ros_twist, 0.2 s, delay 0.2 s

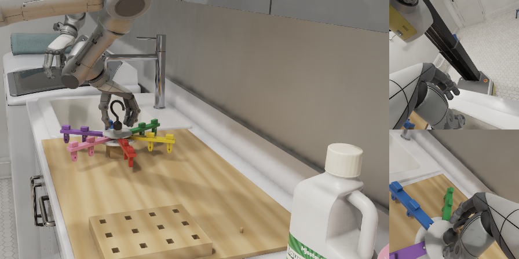R 547 33 117, 0 -1 -100, 99 17 0, 47, tips 13 19 133, 25 82 135, 7 82 135, -11 82 132. L 444 486 186, 0 0 -100, 73 69 0, 38, tips 14 -23 134, 26 -77 136, 7 -77 136, -11 -43 71. Base. Camera 146 -1330 541, 42 86 -30, 90 -42 4

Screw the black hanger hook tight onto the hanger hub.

right_twist: {linear: {x: -0.004, y: 0.002, z: -0.002}, angular: {x: 0.00, y: -0.01, z: 2.07}}
right_gripper: {position: 0.047}
right_thumb: {thumb_x: 0.000, thumb_y: 0.000, thumb_z: 0.000}
right_index: {index_x: 0.000, index_y: 0.000, index_z: 0.000}
right_middle: {middle_x: 0.000, middle_y: 0.000, middle_z: 0.000}
right_ring: {ring_x: 0.000, ring_y: 0.000, ring_z: 0.000}
left_twist: {linear: {x: 0.000, y: 0.000, z: 0.000}, angular: {x: 0.00, y: 0.00, z: 0.00}}
left_gripper: {position: 0.038}
left_thumb: {thumb_x: 0.000, thumb_y: 0.000, thumb_z: 0.000}
left_index: {index_x: 0.000, index_y: 0.000, index_z: 0.000}
left_middle: {middle_x: 0.000, middle_y: 0.000, middle_z: 0.000}
left_ring: {ring_x: 0.000, ring_y: 0.000, ring_z: 0.000}
cmd_vel: {linear: {x: 0.000, y: 0.000}, angular: {z: 0.00}}
